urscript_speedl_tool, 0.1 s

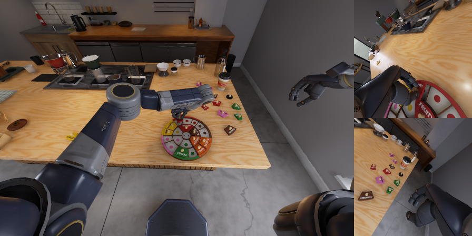R 476 311 356, 0 100 0, 3 0 100, 20, tips 15 29 124, 24 64 125, 6 64 125, -10 40 66, -21 39 60. L 15 514 450, 0 100 0, 90 0 -44, 7, tips 15 -36 125, 24 -57 125, 6 -58 125, -10 -40 65, -22 -39 59. Base. Camera 1532, 0 76 65, 100 0 0

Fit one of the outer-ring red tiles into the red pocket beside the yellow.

speedl(in_tool([0.000, 0.000, 0.000, 0.00, 0.00, 0.00]), a=5) # right
rq_move(202) # right
set_thumb([0.000, 0.000, 0.000]) # right
set_index([0.000, 0.000, 0.000]) # right
set_middle([0.000, 0.000, 0.000]) # right
set_ring([0.000, 0.000, 0.000]) # right
set_little([0.000, 0.000, 0.000]) # right
speedl(in_tool([-0.005, -0.001, 0.018, 0.00, 0.00, 0.00]), a=5) # left
rq_move(242) # left
set_thumb([0.000, 0.000, 0.000]) # left
set_index([0.000, 0.000, 0.000]) # left
set_middle([0.000, 0.000, 0.000]) # left
set_ring([0.000, 0.000, 0.000]) # left
set_little([0.000, 0.000, 0.000]) # left
set_base([0.000, 0.000, 0.00])
